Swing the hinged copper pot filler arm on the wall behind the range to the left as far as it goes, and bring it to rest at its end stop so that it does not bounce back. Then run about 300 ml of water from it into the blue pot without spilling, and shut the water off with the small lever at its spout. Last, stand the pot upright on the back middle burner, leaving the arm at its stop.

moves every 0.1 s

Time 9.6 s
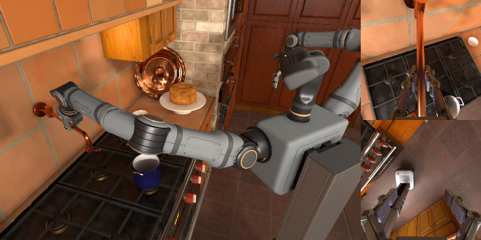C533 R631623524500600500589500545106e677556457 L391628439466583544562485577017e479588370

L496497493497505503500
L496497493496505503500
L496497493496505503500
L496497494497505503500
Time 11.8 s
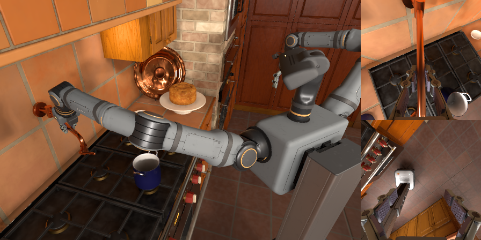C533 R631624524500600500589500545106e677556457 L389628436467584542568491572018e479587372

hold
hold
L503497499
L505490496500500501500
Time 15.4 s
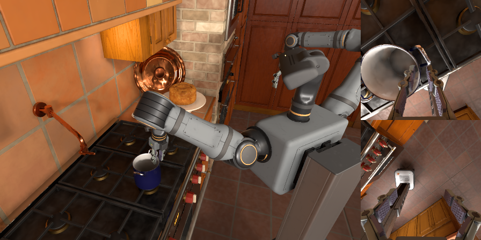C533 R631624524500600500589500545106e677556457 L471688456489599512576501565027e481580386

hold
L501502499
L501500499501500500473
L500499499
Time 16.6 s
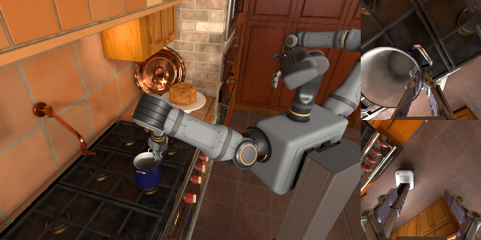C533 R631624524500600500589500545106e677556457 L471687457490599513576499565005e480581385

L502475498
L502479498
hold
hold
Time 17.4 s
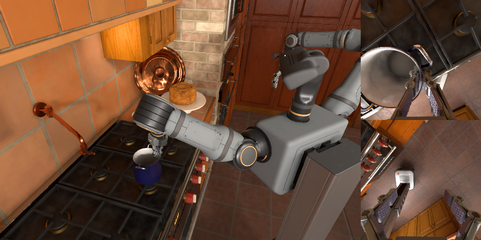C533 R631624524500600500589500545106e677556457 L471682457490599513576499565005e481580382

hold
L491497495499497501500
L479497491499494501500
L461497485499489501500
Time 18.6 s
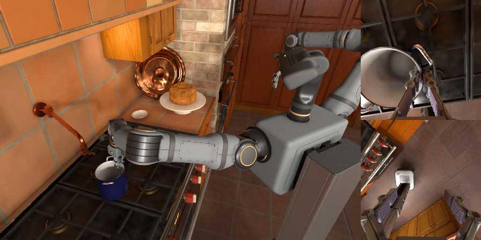C533 R631624524500600500589500545106e677556457 L427685441487599508543498590005e475599371

L456507483499488502500
L473510489
L487511494498496502500
L496508498
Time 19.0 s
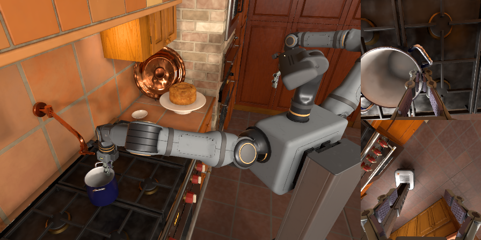C533 R631623524500600500589500545106e677556457 L417689437486599507536499593005e474597377

L501503499
hold
hold
hold
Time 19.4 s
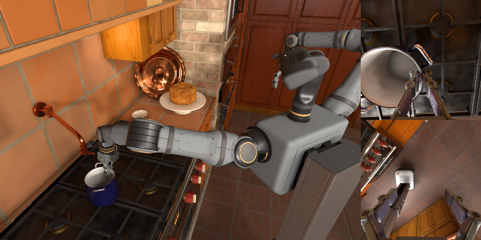C533 R631624524500600500589500545106e677556457 L417690437485599506536500593005e474596379

L501500499500500500520
hold
L502500499
hold
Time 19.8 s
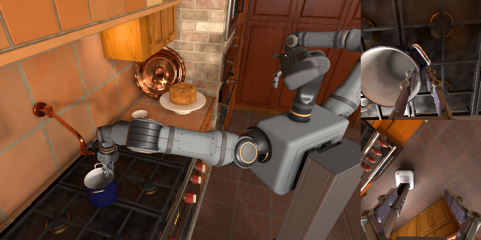C533 R631624524500600500589500545106e677556457 L417690437485599506536500593026e474596379

L501499499
hold
L502496498
L504487498
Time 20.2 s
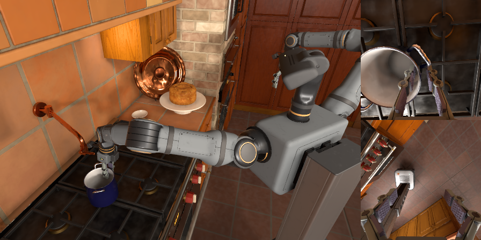C533 R631624524500600500589500545106e677556457 L417690437485599506536500593026e474597379

L506474497
L508455494496500502500
L509439491491499504503
L511425486482498508500
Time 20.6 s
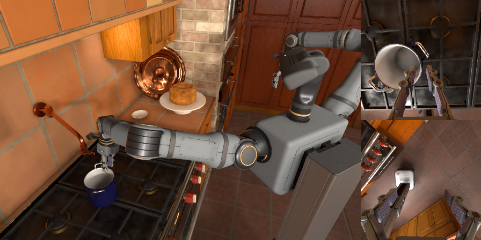C533 R631624524500600500589500545106e677556457 L419680436483599503536503593026e475596373

L513416482475496511504
L514412478470494514500
L513411475468492515500
L510416473467490515500
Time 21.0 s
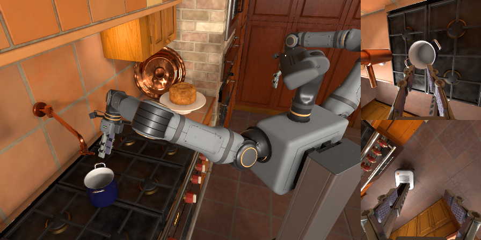C533 R631624524500600500589500545106e677556457 L422654430471593475529533590030e481581377

L506423472467490515500
L503437476471491512500
L501452481476493510500
L500470489484495506500
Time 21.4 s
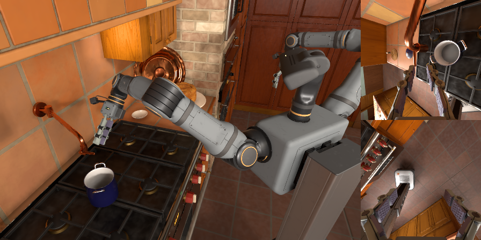C533 R631624524500600500589500545106e677556457 L423633423464575445514562577030e487571387

L501484494
hold
hold
hold
hold
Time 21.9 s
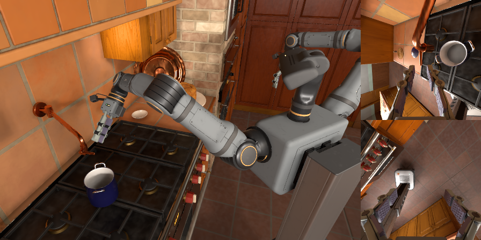C533 R631624524500600500589500545106e677556457 L423629422463570439510569572030e489570390

hold
L497506493
L492514486500500500497
L487523477
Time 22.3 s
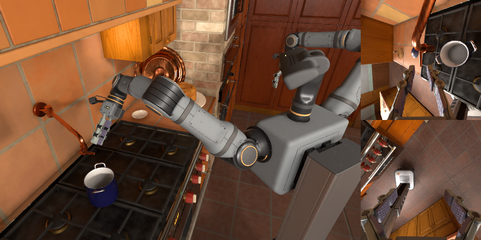C533 R631624524500600500589500545106e677556457 L422631420463570439510569572030e487571389

L484528473500500500491
L486526475
L490521480
L495512488
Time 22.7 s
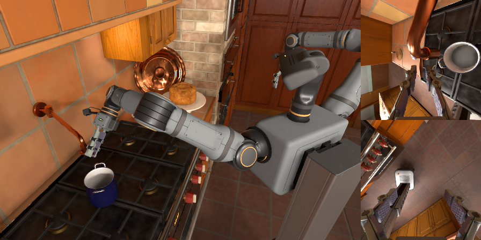C533 R631623524500600500589500545106e677556457 L417640412463570439511569572021e482578382

hold
hold
L502499499500500501479
hold
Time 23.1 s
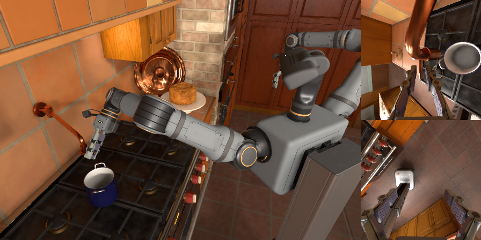C533 R631624524500600500589500545106e677556457 L417641412463570439510569572021e482580381

L501499499500500500500
hold
hold
hold
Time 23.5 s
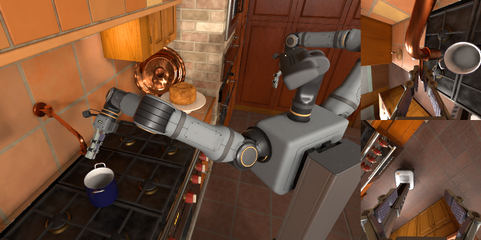C533 R631624524500600500589500545106e677556457 L417641412463570439510569572008e482580381

L501499499500500501500
L501500499501500505500
L500502499501500510500
L500503499502500514500
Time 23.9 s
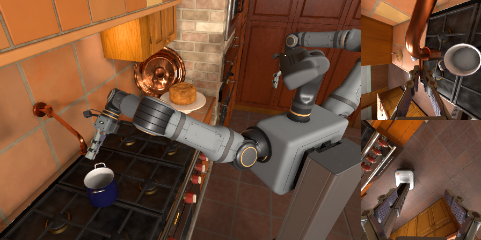C533 R631624524500600500589500545106e677556457 L417641412459568439507569572008e481580380

L500504499502500516500
L500504498502500515500
L499504498502500514500
L499503498502500513500
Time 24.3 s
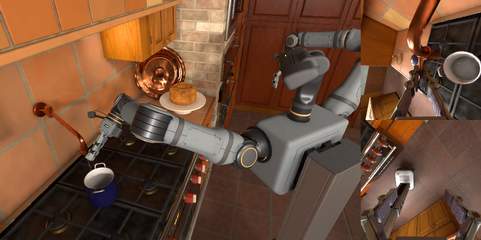C533 R631624524500600500589500545106e677556457 L417643412449562440496567574008e480583376

L499503499502500511500
L499502499502500511500
L499502499502500510500
L499502499502500510500
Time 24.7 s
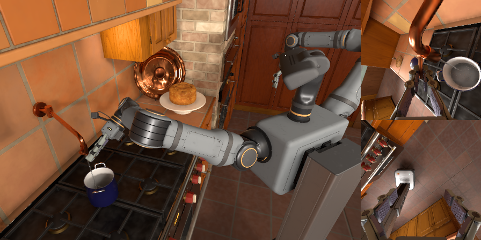C533 R631624524500600500589500545106e677556457 L416644412443557441489565575008e479586374

L499502499502500510500
L498502499502500511500
L498503499502500512500
L498503499502500513500
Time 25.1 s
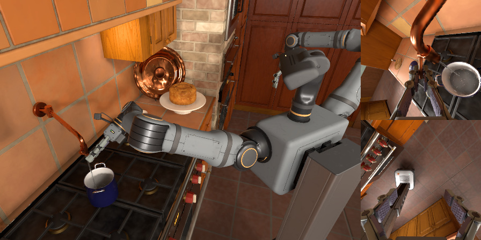C533 R631624524500600500589500545106e677556457 L416645412436551442481562576008e478589372

L497503499502500513500
L497502499502501513500
L498502499502501511500
L498501499502501510500
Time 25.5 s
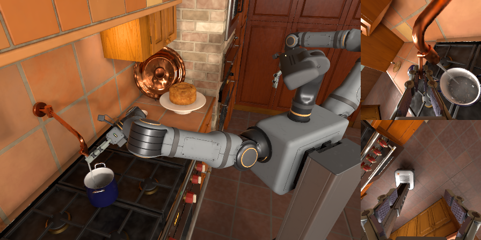C533 R631624524500600500589500545106e677556457 L415646412431544443474559577008e477592371

L498501499501500508500
L498500499501500506500
hold
hold
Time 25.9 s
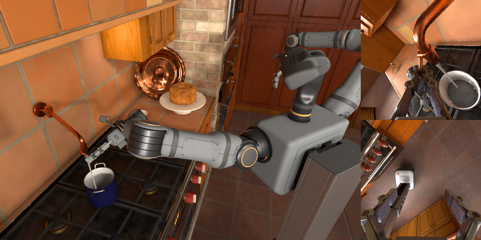C533 R631624524500600500589500545106e677556457 L415647412428540444471556577008e477593371

hold
hold
hold
hold
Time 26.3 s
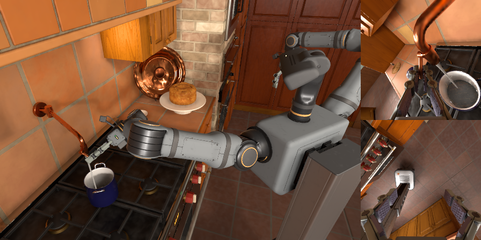C533 R631624524500600500589500545106e677556457 L415647412428540444471556578008e476593371

hold
hold
hold
hold
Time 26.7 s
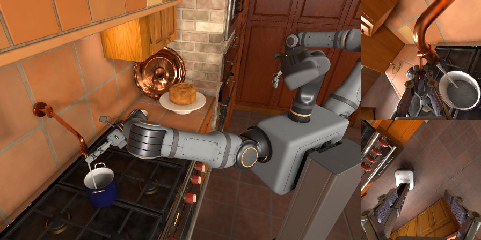C533 R631624524500600500589500545106e677556457 L415647412428540444470556578008e476593371

hold
hold
hold
hold
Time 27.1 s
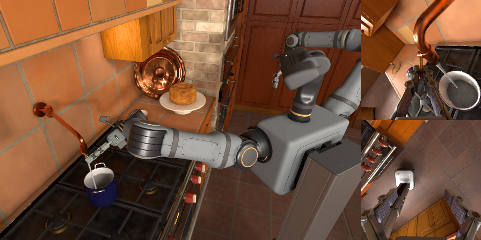C533 R631624524500600500589500545106e677556457 L415647412428540444470556578008e476593371

hold
hold
hold
hold
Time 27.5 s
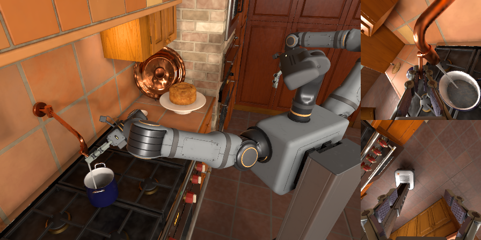C533 R631624524500600500589500545106e677556457 L415647412428540444470556578008e476593371

hold
hold
hold
hold
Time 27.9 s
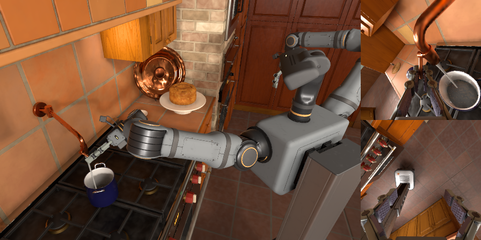C533 R631624524500600500589500545106e677556457 L415647412428540444470556578008e476593371

hold
hold
hold
hold
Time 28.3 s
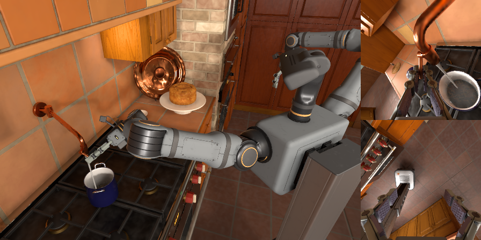C533 R631624524500600500589500545106e677556457 L415647412428540444470556578008e476593371

hold
hold
hold
hold
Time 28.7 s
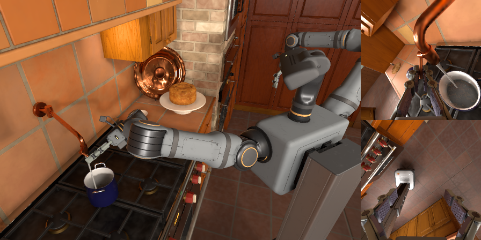C533 R631624524500600500589500545106e677556457 L415647412428540444470556578008e476593371

hold
hold
hold
hold
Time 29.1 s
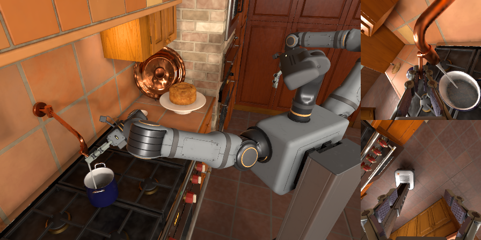C533 R631624524500600500589500545106e677556457 L415647412428540444470556578008e476593371

hold
hold
hold
hold
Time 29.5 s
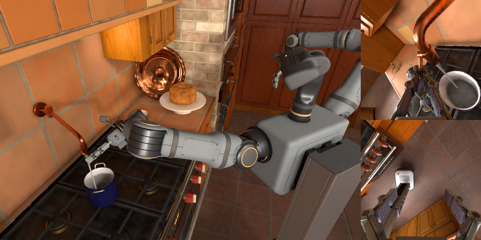C533 R631624524500600500589500545106e677556457 L415647412428540444470556578008e476593371

hold
hold
hold
hold
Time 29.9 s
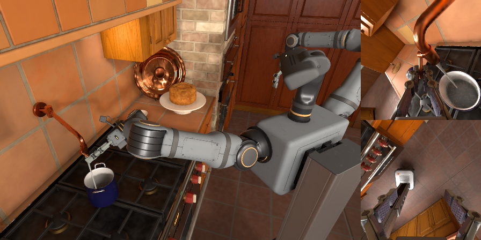C533 R631624524500600500589500545106e677556457 L415647412428540444470556578008e476593371

hold
hold
hold
hold
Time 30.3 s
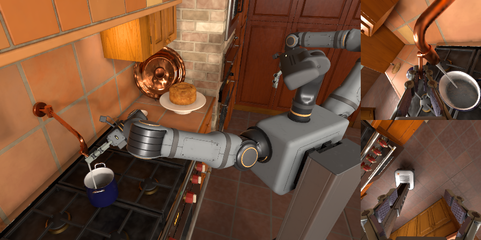C533 R631624524500600500589500545106e677556457 L415647412428540444470556578008e476593371

hold
hold
hold
hold
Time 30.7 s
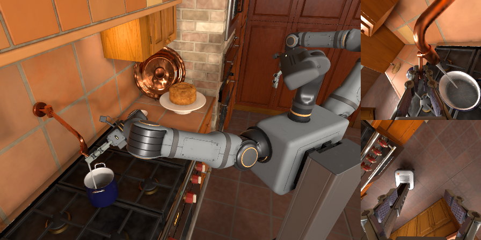C533 R631624524500600500589500545106e677556457 L415647412428540444470556578008e476593371

hold
hold
hold
hold
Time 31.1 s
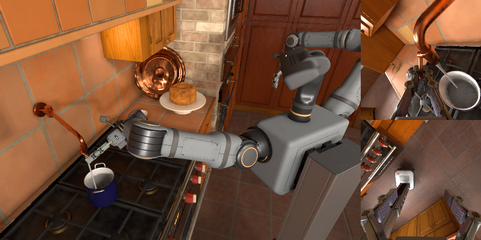C533 R631624524500600500589500545106e677556457 L415647412428540444470556578008e476593371

hold
L500498498500500499500
L501496498499500494500
L502494498498500486500
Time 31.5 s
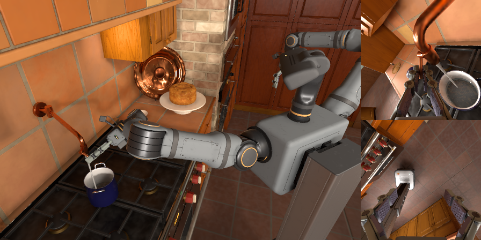C533 R631624524500600500589500545106e677556457 L415646412429542444472557577008e476594371

L504491498497500478500
L504490498496500473500
L504488498495500470500
L504488498495500469500
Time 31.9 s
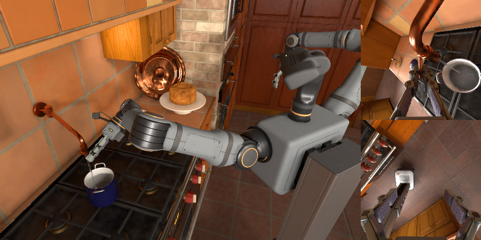C533 R632624524500600500589500545106e677556457 L416644412443558442490566575008e478588372

L503488498495499469500
L502488498496499471500
L501490498497500476500
L501492498498500482500
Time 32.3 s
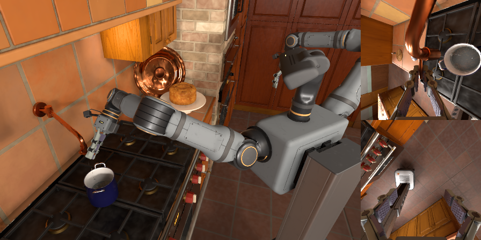C533 R631624524500600500589500545106e677556457 L417641412463570439510569572008e481580380

L500494498498500489500
hold
hold
hold
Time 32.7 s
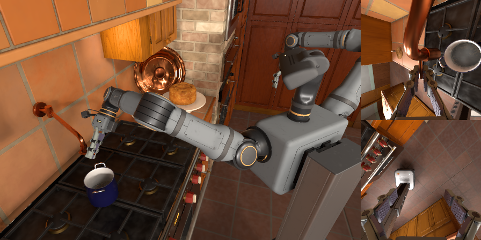C533 R631624524500600500589500545106e677556457 L417641412467571437513569571008e482579383

hold
hold
L500497497501501501500
L500498498501501505514
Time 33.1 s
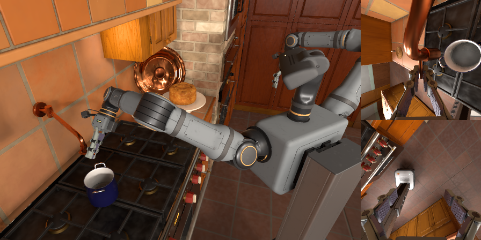C533 R631624524500600500589500545106e677556457 L417641412467571437513569571008e482579383

L500499498
hold
hold
L502498500
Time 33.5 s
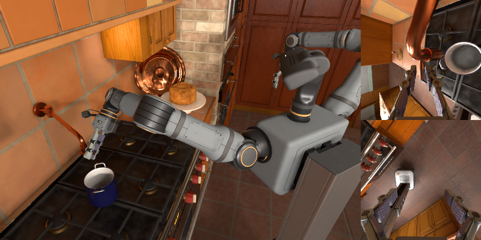C533 R631623524500600500589500545106e677556457 L417641411463570438510569572022e482579381

L506492506
L511484512501499501504
L520478517506494503500
L527478519511487505508
